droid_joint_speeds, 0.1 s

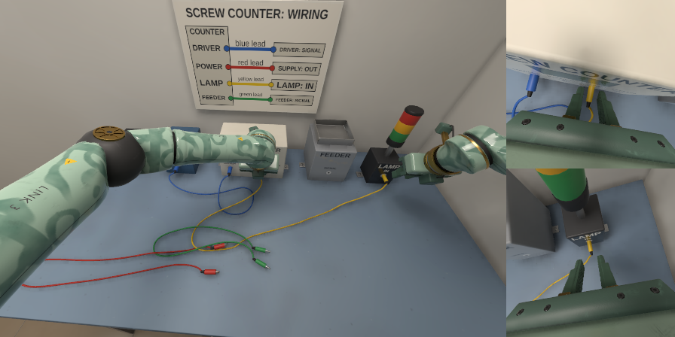R joints 103 63 -116 93 -122 51 -152, 583 -399 117, 49 0 -87, 0 -100 -1, 26. L joints 88 5 -107 65 77 -69 93, 627 16 55, 48 0 -88, -2 -100 -1, 26. Torso joints 322. Base. Head 4 46. Camera 153 5 559, 69 5 -72, 6 -100 0

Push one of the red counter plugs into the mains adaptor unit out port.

[0.00, 0.01, 0.00, 0.02, -0.01, 0.00, 0.01, 0.77, 0.14, 0.14, 0.02, 0.40, 0.05, -0.20, 0.25, 0.77, 0.000, 0.000, 0.000, 0.00, 0.00, 0.00]
